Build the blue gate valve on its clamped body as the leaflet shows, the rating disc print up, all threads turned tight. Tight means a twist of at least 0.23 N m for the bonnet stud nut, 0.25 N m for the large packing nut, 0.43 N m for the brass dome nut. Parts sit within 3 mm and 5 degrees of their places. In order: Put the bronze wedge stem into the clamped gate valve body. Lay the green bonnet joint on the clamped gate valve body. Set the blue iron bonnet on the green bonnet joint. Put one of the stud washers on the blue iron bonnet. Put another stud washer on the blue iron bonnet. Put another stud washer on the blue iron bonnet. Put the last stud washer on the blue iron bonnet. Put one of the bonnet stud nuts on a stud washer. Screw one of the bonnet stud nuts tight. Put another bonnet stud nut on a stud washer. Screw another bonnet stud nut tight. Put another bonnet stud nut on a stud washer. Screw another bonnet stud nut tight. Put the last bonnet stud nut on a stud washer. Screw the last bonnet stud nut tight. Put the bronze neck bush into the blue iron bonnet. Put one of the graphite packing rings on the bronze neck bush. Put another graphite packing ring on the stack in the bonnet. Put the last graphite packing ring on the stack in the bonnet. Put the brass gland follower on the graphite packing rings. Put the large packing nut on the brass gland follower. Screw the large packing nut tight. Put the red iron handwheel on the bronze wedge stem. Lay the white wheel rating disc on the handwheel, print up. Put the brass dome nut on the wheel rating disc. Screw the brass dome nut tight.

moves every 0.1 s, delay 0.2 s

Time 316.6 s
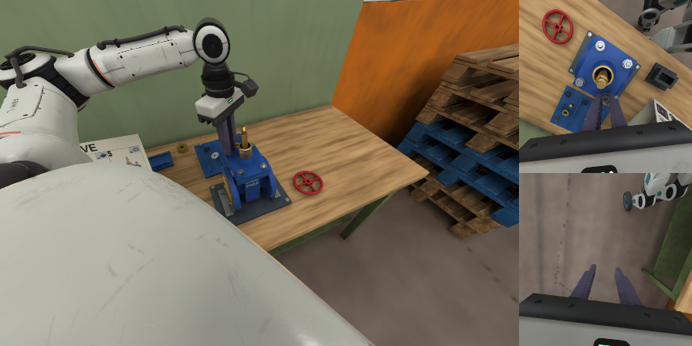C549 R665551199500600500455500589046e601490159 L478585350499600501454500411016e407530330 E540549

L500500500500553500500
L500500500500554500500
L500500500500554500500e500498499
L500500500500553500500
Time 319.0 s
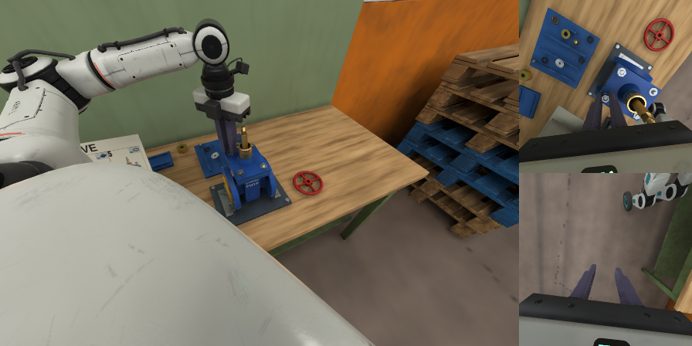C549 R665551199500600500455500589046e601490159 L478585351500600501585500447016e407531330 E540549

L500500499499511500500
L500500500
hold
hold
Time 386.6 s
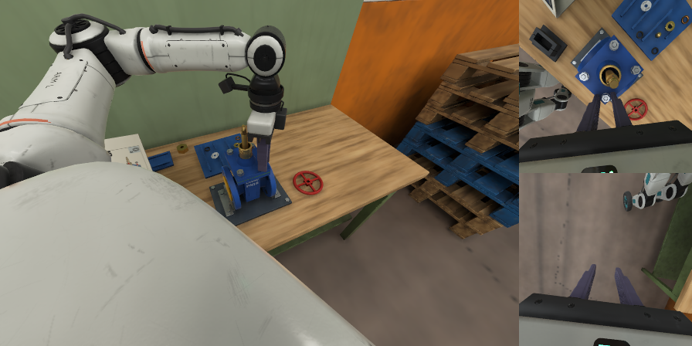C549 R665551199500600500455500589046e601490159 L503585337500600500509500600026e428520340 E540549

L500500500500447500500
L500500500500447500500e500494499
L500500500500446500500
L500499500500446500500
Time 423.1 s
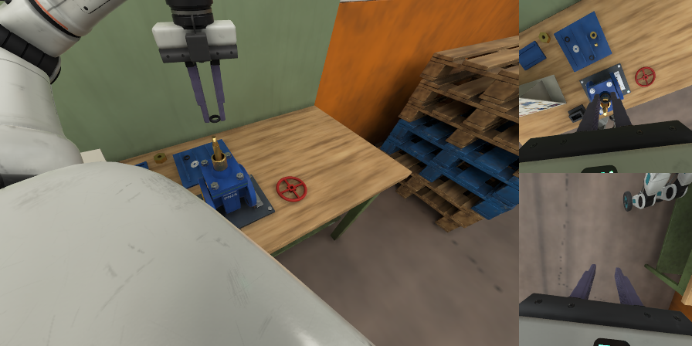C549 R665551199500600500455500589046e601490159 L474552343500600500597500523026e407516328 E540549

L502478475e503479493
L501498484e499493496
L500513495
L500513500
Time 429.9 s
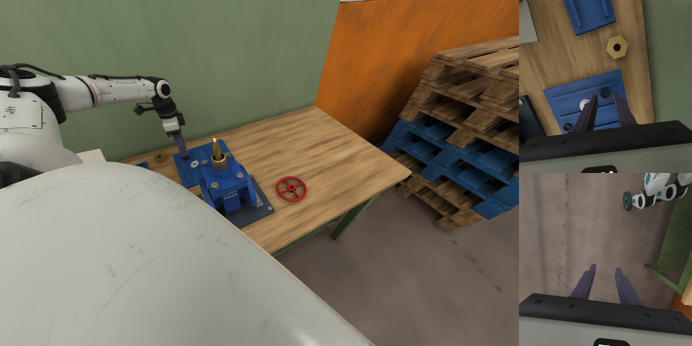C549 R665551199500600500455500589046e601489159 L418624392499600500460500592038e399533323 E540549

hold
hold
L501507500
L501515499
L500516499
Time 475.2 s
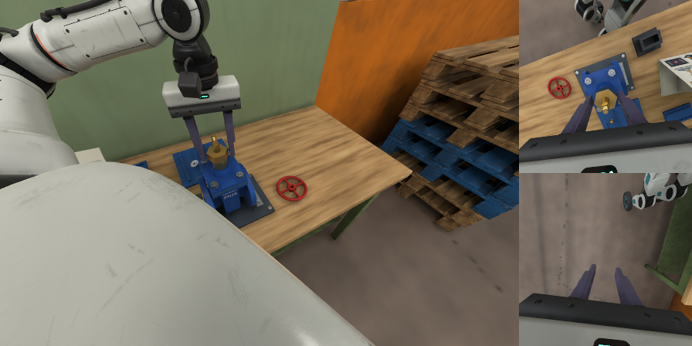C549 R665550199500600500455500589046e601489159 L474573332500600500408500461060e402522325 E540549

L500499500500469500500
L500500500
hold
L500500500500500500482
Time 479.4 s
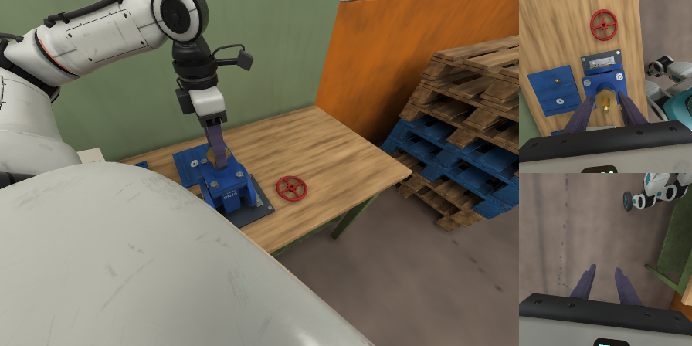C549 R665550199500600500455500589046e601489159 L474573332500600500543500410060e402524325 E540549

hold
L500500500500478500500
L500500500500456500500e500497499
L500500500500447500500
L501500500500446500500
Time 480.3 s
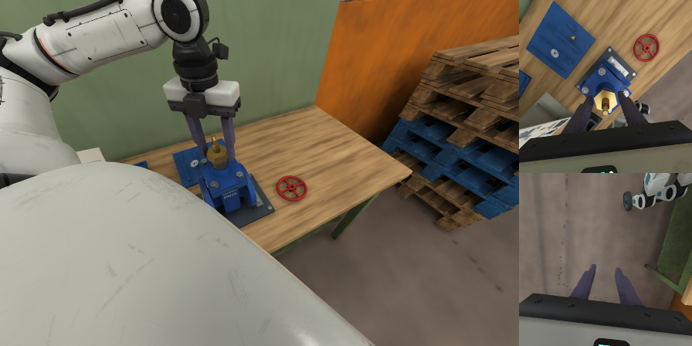C549 R665549199500600500455500589046e601489159 L474573332500600500600500491060e402523325 E540549

L500499500500446500500
L499500500499447500500
L500500500500447500500
L500500500500447501500
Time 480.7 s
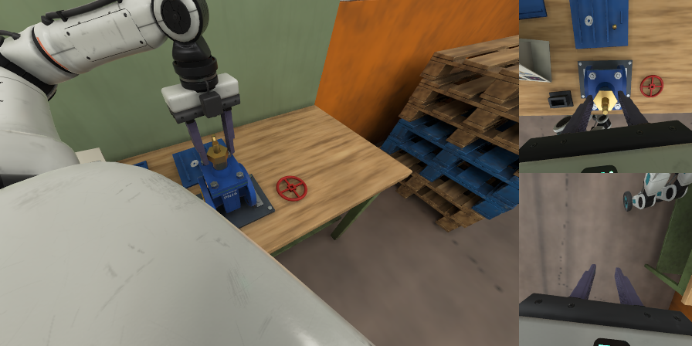C549 R665550199500600500455500589046e601489159 L474573332500600500575500566060e401523325 E540549

L500500500500447501500
L500500500500446500500e500497499
L500500500500446500500
L500500500500447500500
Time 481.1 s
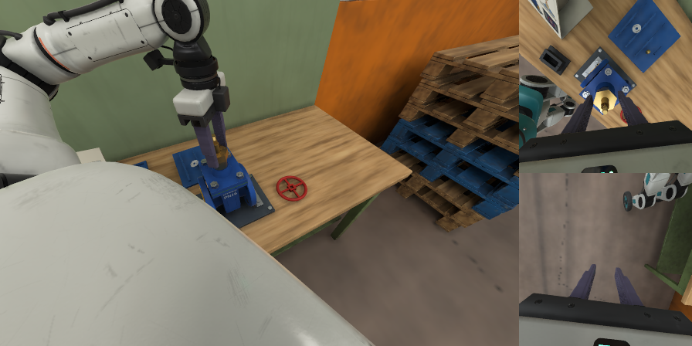C549 R665550199500600500455500589046e601489159 L474573332500600500505500600060e402523325 E540549

L500500500500447500500
L500500500500446500500
L500500500500446500500e499497499
L500500500500447500500
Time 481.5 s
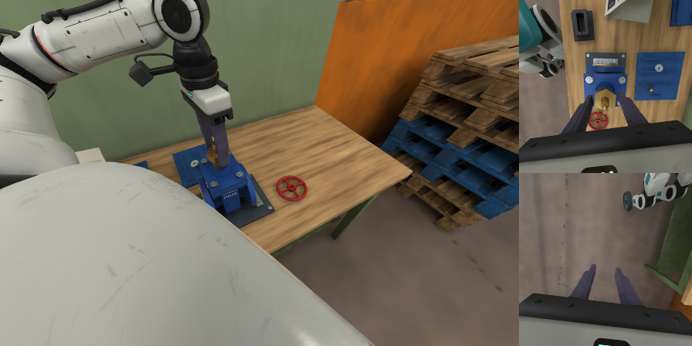C549 R665549199500600500455500589046e601489159 L474573332500600500432500573060e402522325 E540549

L500500500500447500500
L500500500500447500500
L500500500500446500500
L500500500500446500500
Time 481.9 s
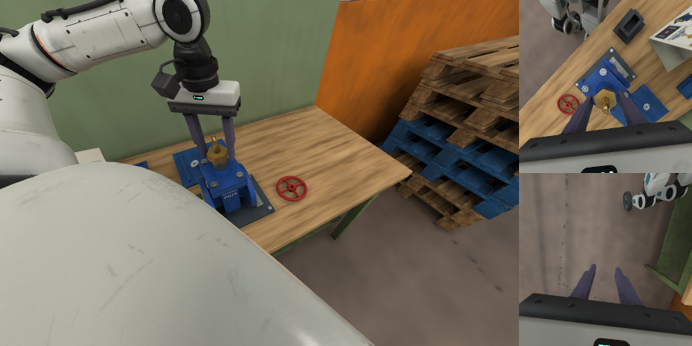C549 R665550199500600500455500589046e601489159 L474573332500600500400500501060e402522325 E540549

L500500500500447500500e499498499
L500500500500451500500
L500500500500469499500
L500500500500489499500
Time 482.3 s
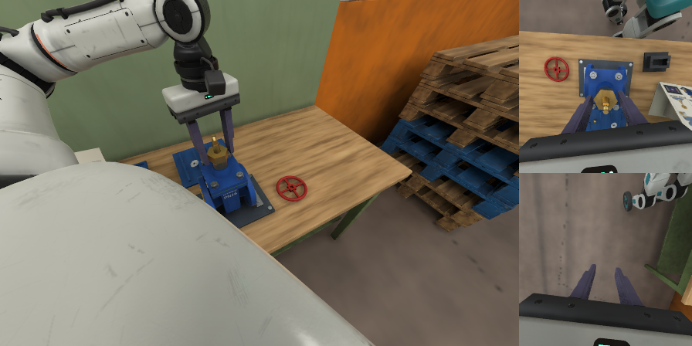C549 R665550199500600500455500589046e601489159 L474573332499600500429499429060e402522325 E540549

L500500500500498500500
L500500500500500500482
hold
hold
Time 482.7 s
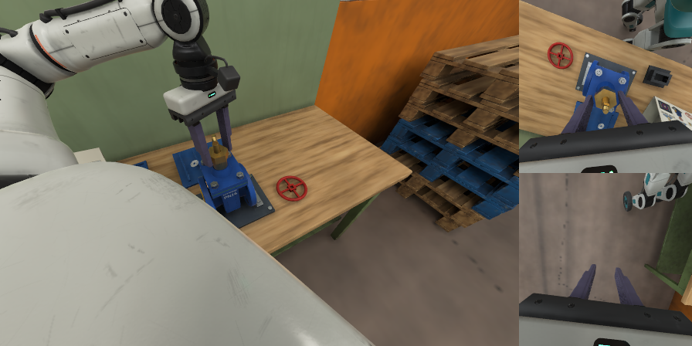C549 R665550199500600500455500589046e601489159 L474573332500600500444500417060e401522324 E540549

hold
L501500500500504500500
L501500500500522500500
L501500500500542500500
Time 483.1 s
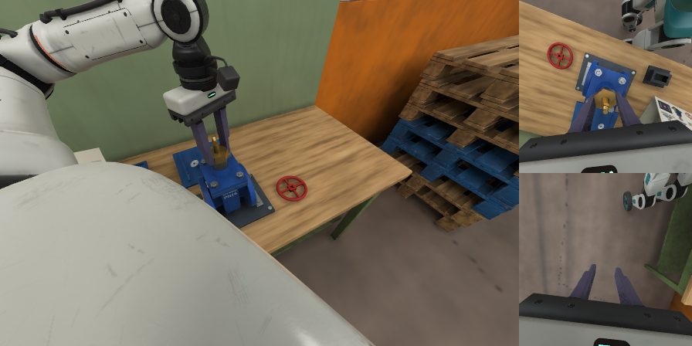C549 R665550199500600500455500589046e601489159 L474573332500600500443500418046e401522324 E540549

L500500500500552500500
L500500500500554500500e499498499
L500500500500554500500
L500500500500554500500
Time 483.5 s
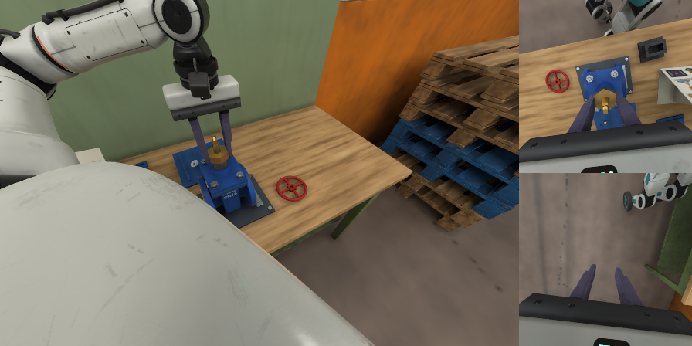C549 R665550199500600500455500589046e601489159 L474573332500600499406500466046e401522325 E540549

L500500500500553500500
L500500500500553500500
L500500500500554499500
L499500500500554499500e498500498
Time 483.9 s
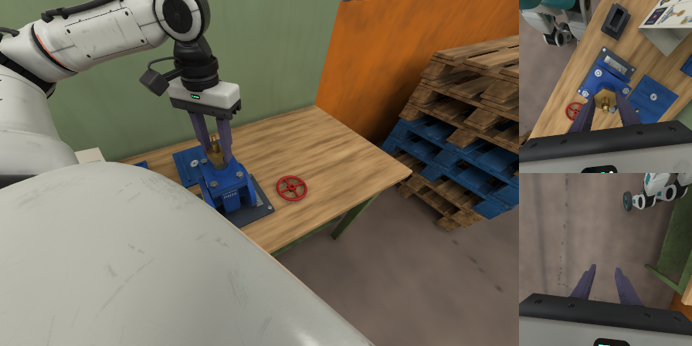C549 R665549199500600500455500589046e601489159 L474573332500600500410500544046e402522325 E540549

L499500500500553499500
L499500500500553500500
L499500500500554500500
L499500500500554500500
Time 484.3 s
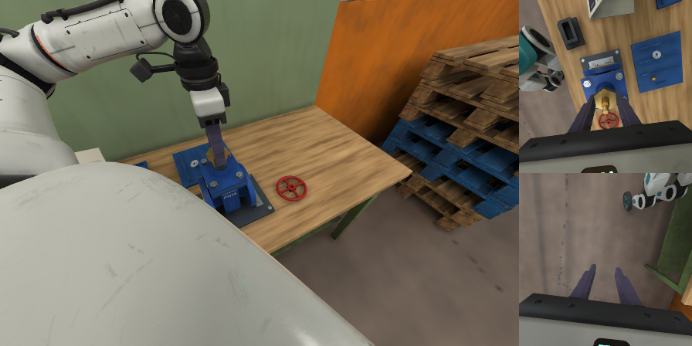C549 R665550199500600500455500589046e601489159 L474573332500600500470500595046e401522325 E540549

L499500501499553500500
L499500501499553500500
L499500501500553500500e499499499
L499500501500554500500
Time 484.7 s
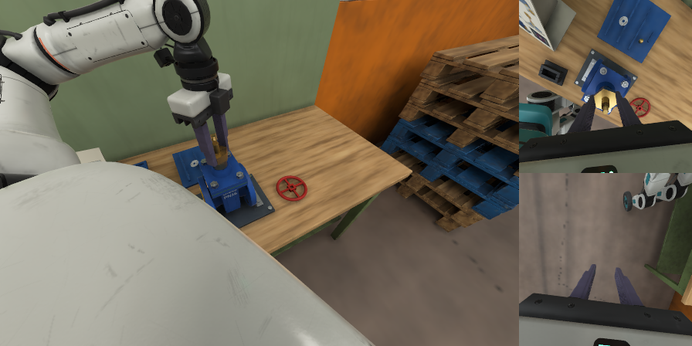C549 R665550199500600500455500589046e601489159 L475573332500600500548500588046e402523325 E540549

L499500501499554500500
L499500501499553500500
L500500501500553500500
L500500502500553500500
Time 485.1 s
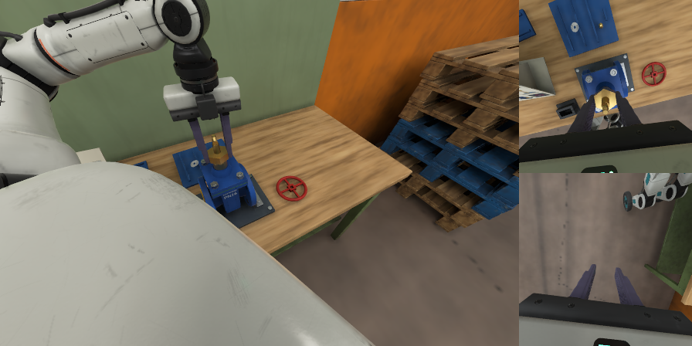C549 R665550199500600500455500589046e601489159 L474573332500600500597500526046e402523325 E540549

L500500502500553500500e500497499
L500500502500554500500
L500500501500554500500
L500500501500550500514
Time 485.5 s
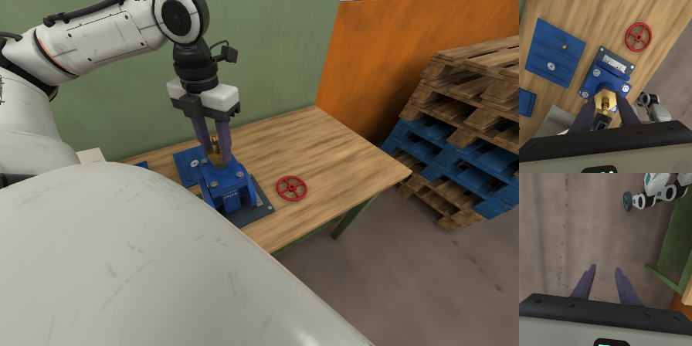C549 R665550199500600500455500589046e601489159 L474573332500600500586500449046e401523325 E540549

L500500501500531500500
L501500501500511500500
hold
L500500500
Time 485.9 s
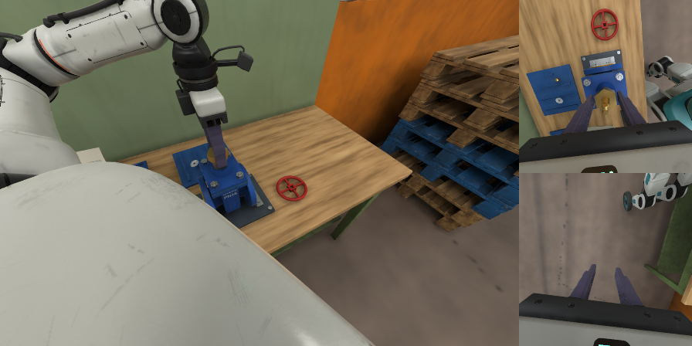C549 R665549199500600500455500589046e601489159 L474573332500600500544500410060e401523325 E540549

hold
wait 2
L500500500500477500500
L500500500500455500500
L500500500500447500500
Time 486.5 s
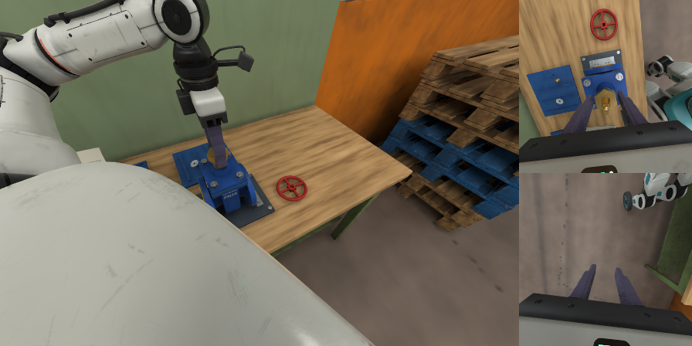C549 R665550199500600500455500589046e601489159 L474573332500600500544500410060e402523325 E540549

L500500500500447500500e500497499
L500500500500447500500
L500500500500447500500
L500500500500446500500
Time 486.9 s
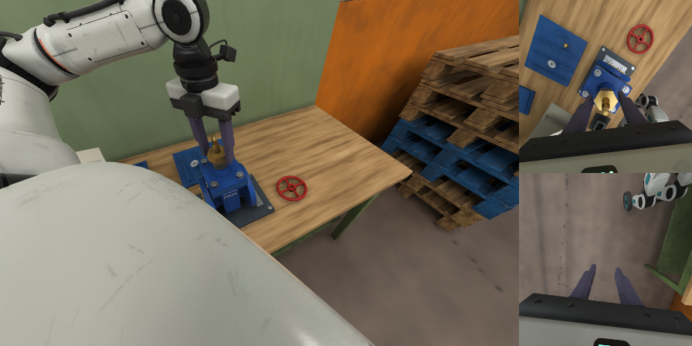C549 R665549199500600500455500589046e601489159 L474573332500600500596500471060e402523325 E540549

L500500500500446500500
L500500500500447501500
L500500500500447501500e500496500
L500500500500446500500
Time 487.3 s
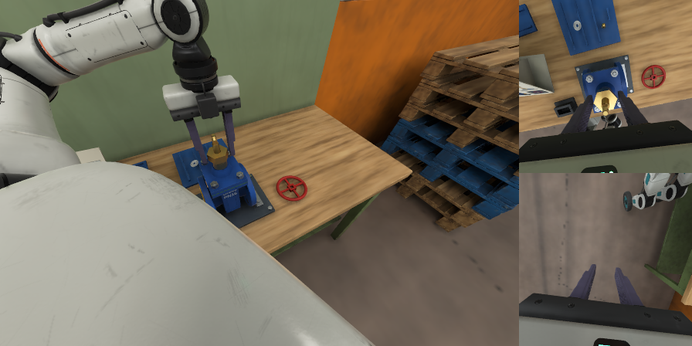C549 R665549199500600500455500589046e601489159 L474573332500600500587500549060e401523325 E540549

L500500500500446500500
L500500500500447500500
L500500500500447500500
L500500500500447500500e499498499
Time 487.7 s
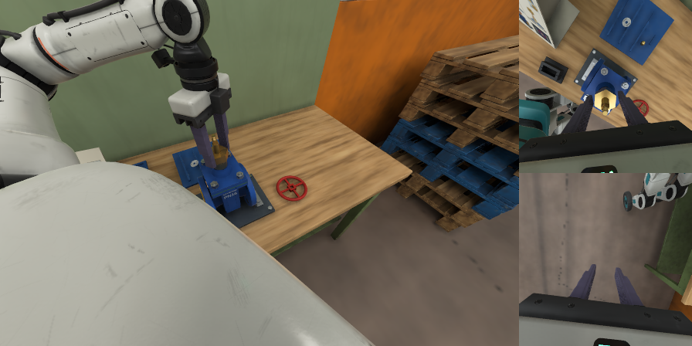C549 R665549199500600500455500589046e601489159 L474573332500600500524500597060e402523325 E540549

L500500500500446500500
L500500500500446500500
L500500500499447500500
L500500500500447500500
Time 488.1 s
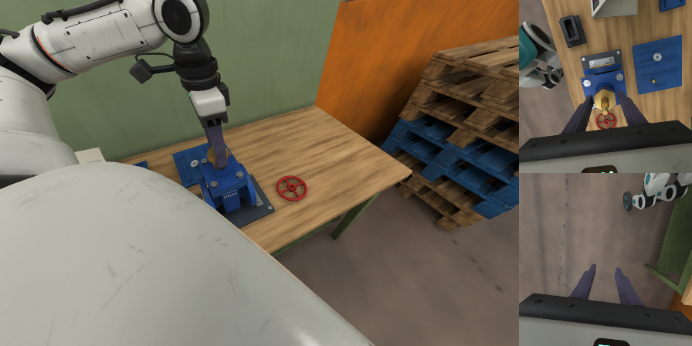C549 R665549199500600500455500589046e601489159 L474573332500600500447500585060e401522325 E540549

L500500500500446500500e499498499
L500500499500447500500
L500499500500447500500
L500500500500447500500
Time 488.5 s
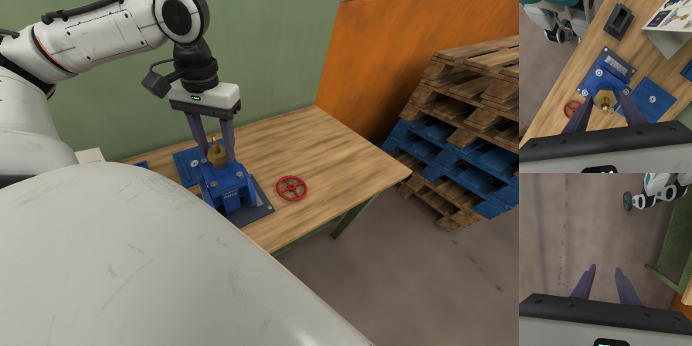C549 R665549199500600500455500589046e601489159 L474573332500600500402500520060e401522325 E540549

L500500500500446500500e499497499
L500500500500446500500
L500500500500450500500
L500501500500469500500
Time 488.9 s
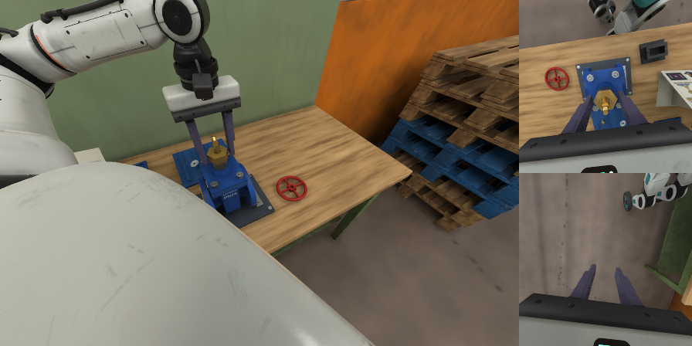C549 R665550199500600500455500589046e601489159 L474573332500600500417500444060e401522325 E540549

hold
hold
L500500500500500500482
hold
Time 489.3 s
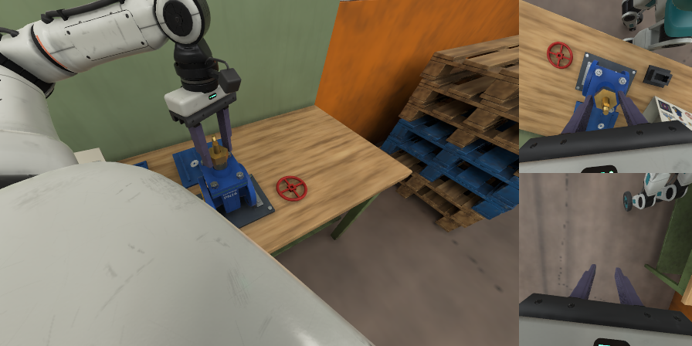C549 R665550199500600500455500589046e601489159 L474574332500600500444500417060e401522325 E540549

hold
hold
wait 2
L501500500500504499500
L501500500500522499500
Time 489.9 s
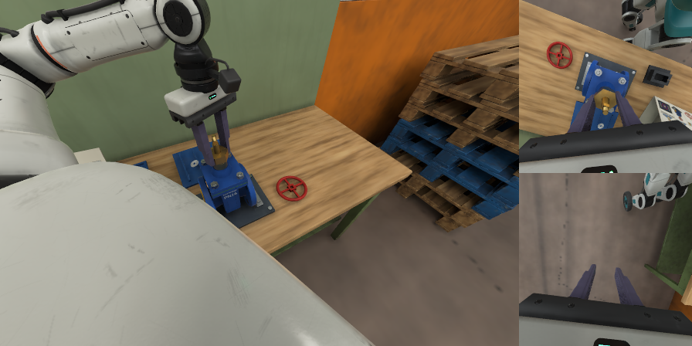C549 R665550199500600500455500589046e601489159 L474574332499600500444500417046e402522325 E540549

L500500500500542500500
L500500500500552500500
L500500500500554500500
L500500500500554500500e499498499
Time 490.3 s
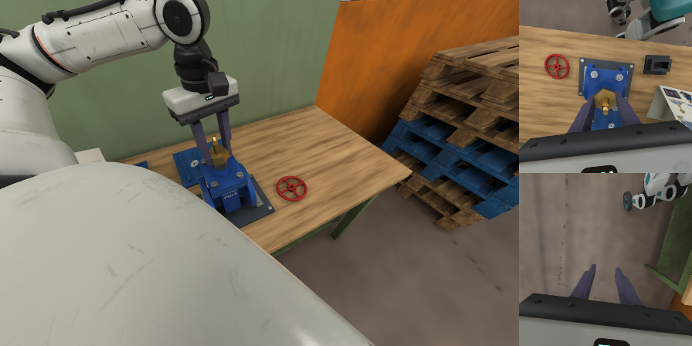C549 R665550199500600500455500589046e601489159 L474574332500600500421500439046e402522325 E540549

L500500500499553500500
L500500500499553500500
L500500500500554500500
L500500500500554500500
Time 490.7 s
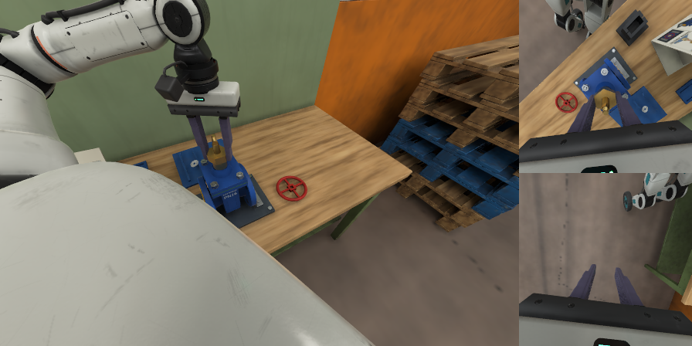C549 R665550199500600500455500589046e601489159 L474574332500600500401500515046e401522325 E540549

L500500500499553500500
L499500500499553500500e499499499
L499500500499554500500
L499500500499554500500
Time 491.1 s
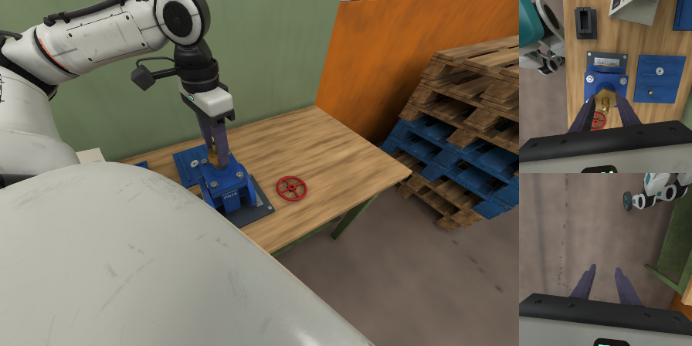C549 R665550199500600500455500589046e601489159 L475574332500600500443500582046e402523325 E540549

L499500500499553500500
L499500501499553500500
L499500501500554500500
L499500501500553500500e500498499
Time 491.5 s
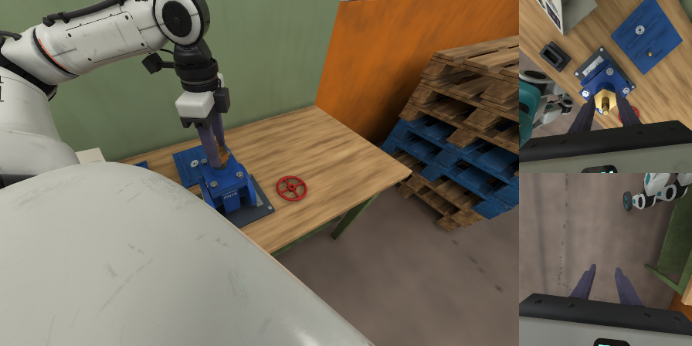C549 R665550199500600500455500589046e601489159 L475574332500600500519500598046e401523325 E540549

L499500501500553500500
L499500501500554500500
L499500501500554500500
L500500501500553500500
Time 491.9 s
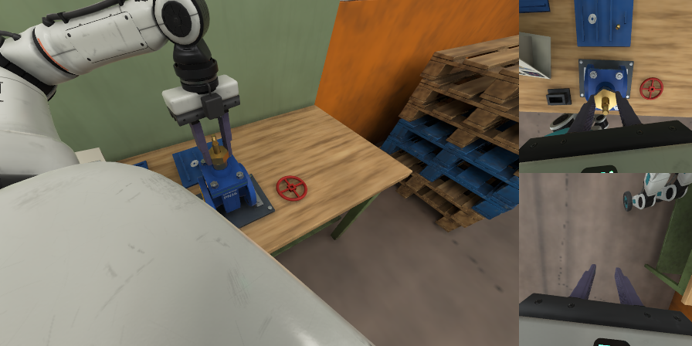C549 R665550199500600500455500589046e601489159 L474574332500600500584500554046e401523325 E540549

L500500501500553500500
L500500501500553500500
L500500501500553500500e500496499
L500500501500554500500
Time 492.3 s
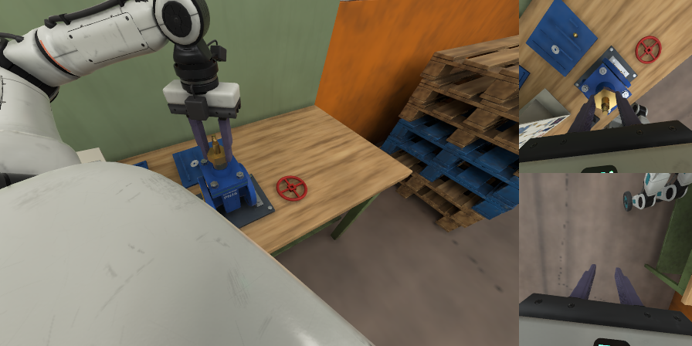C549 R665550199500600500455500589046e601489159 L474574332500600500597500477046e402524325 E540549

L500500501500550500514
L500500501500531500500
L500500501500511500500
hold
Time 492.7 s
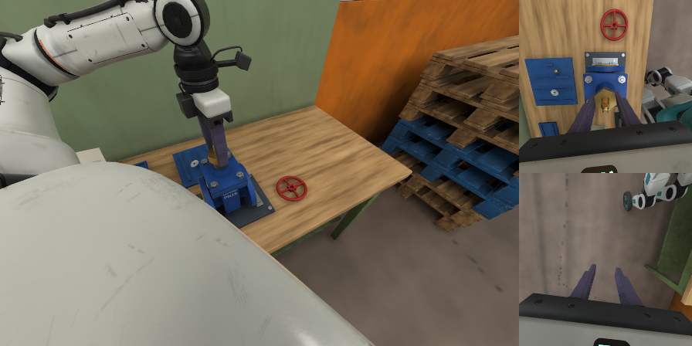C549 R665550199500600500455500589046e601489159 L474574332500600500553500415046e401523325 E540549

hold
L500500500500500500500
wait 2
L500500500500477500500
L500500500500455500500
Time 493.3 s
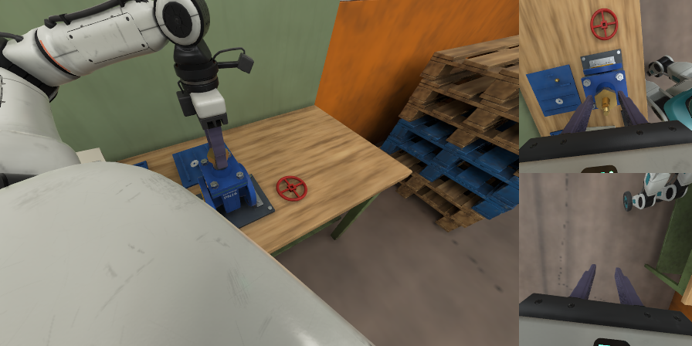C549 R665550199500600500455500589046e601489159 L474574332500600500544500410060e401523325 E540549

L500500500500447500500
L500500500500447500500
L500500500500447500500
L500500500500446500500e500497499
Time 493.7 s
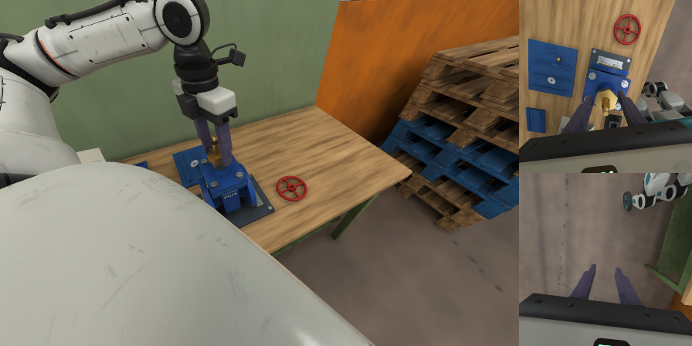C549 R665550199500600500455500589046e601489159 L474574332500600500583500445060e401524325 E540549

L500500500500446500500
L500499500500447500500
L500500499500447500500
L500500500500446501500
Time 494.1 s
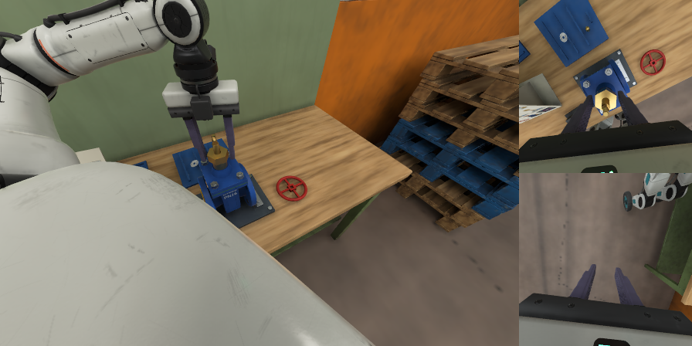C549 R665550199500600500455500589046e601489159 L474574332500600500598500522060e401523325 E540549

L500500500500446501500
L500500500500447500500e500497499
L500500500500447500500
L500500500500447500500
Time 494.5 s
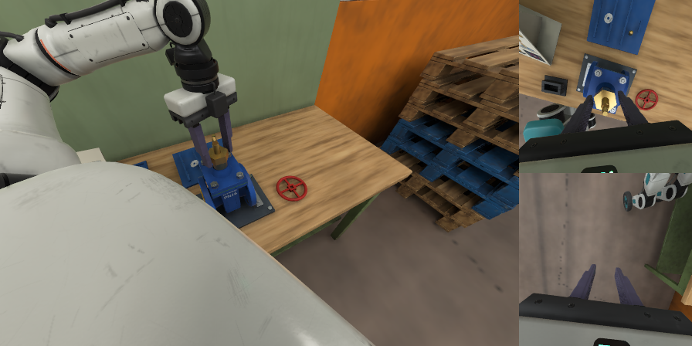C549 R665550199500600500455500589046e601489159 L474574332500600500560500580060e402523325 E540549

L500500500500447500500
L500500500500446500500
L500500500500446500500
L500500500500447500500e499497499
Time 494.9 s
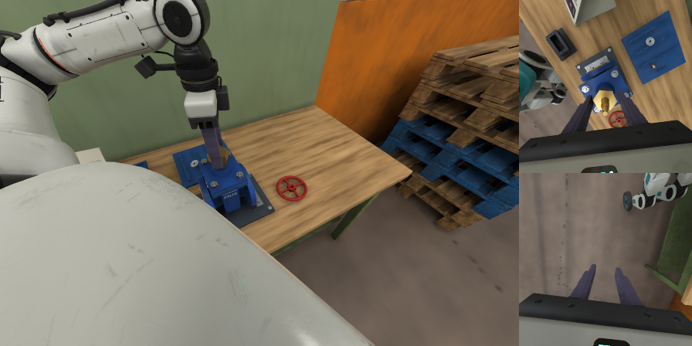C549 R665550199500600500455500589046e601489159 L474574332500600500475500597060e401523325 E540549

L500500500500447500500
L500500500500447500500
L500500500500446500500
L500500500500446500500
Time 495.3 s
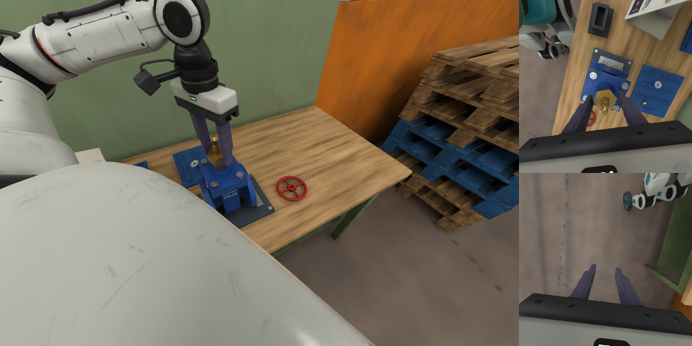C549 R665550199500600500455500589046e601489159 L474574332500600500413500549060e401522325 E540549

L500500500500447500500e499498499
L500500500500447500500
L501500500500446499500
L500500500500450500500
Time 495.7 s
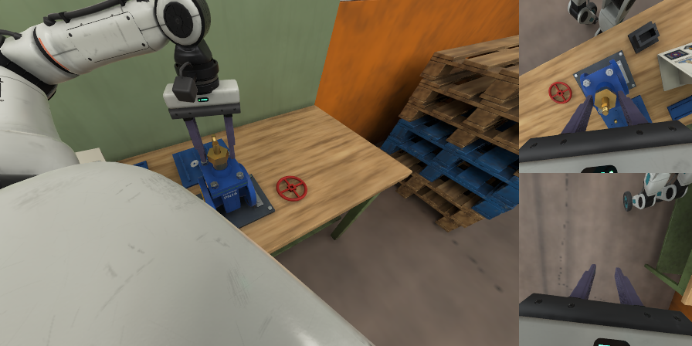C549 R665550199500600500455500589046e601489159 L474574332500600500402500480060e401522325 E540549

L500500500500469500500
hold
hold
L500500500500500500500
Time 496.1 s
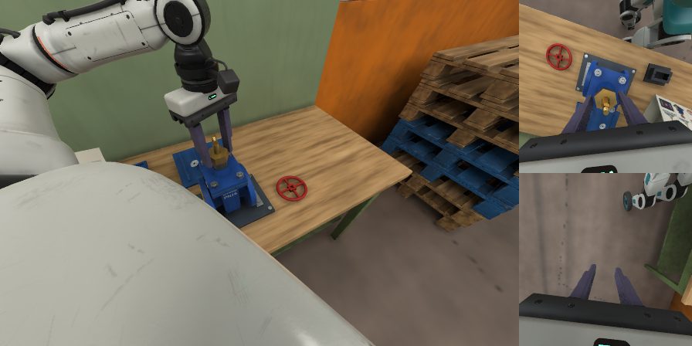C549 R665550199500600500455500589046e601489159 L474574332500600500441500419060e402522325 E540549

hold
hold
L500500500500500500460
L500500500500500500460
L500500500500500500460
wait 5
L500500500500500500460
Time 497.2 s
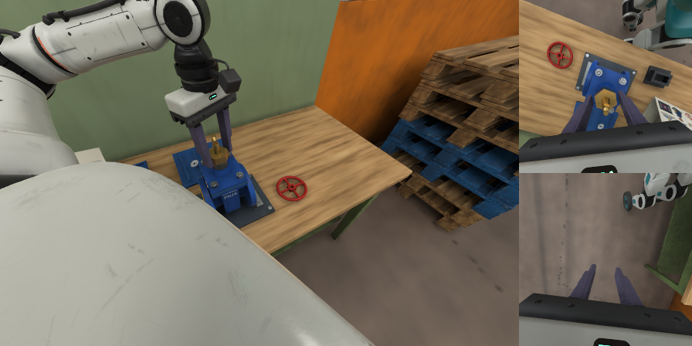C549 R665550199500600500455500589046e601489159 L474574332500600500444500417053e401522325 E540549

L500500500500500500490
L500500500500504500490
L500500500500523500490
L500500500500543500500e499498499
L500500500500552500500
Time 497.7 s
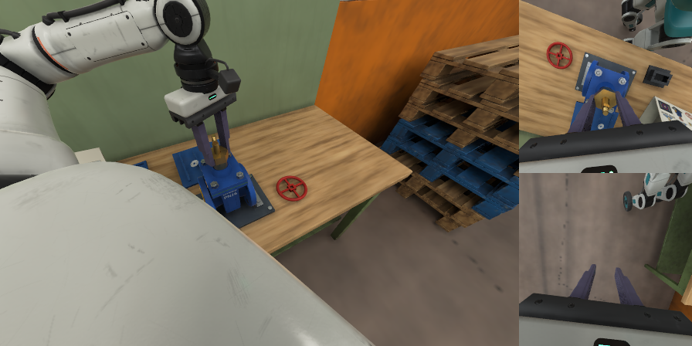C549 R665550199500600500455500589046e601489159 L474574332500600500443500418045e401522325 E540549

L500500500500554499500
L500500500500554499500
L500500500500554500500
L500500500500554500500
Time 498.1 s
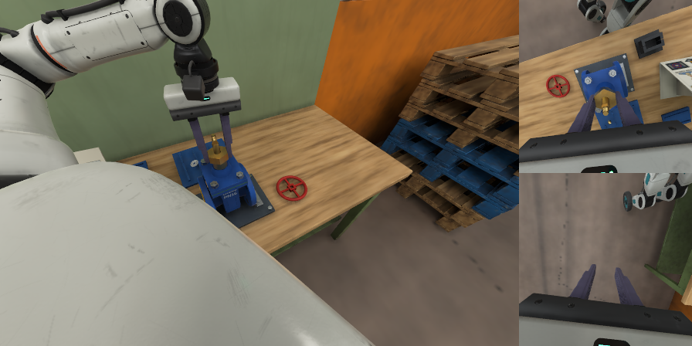C549 R665549199500600500455500589046e601489159 L474574332500600500403500476045e401522325 E540549

L500500500499554500500e500499500
L500500500499554500500
L500500500499554500500
L500500500499554500500
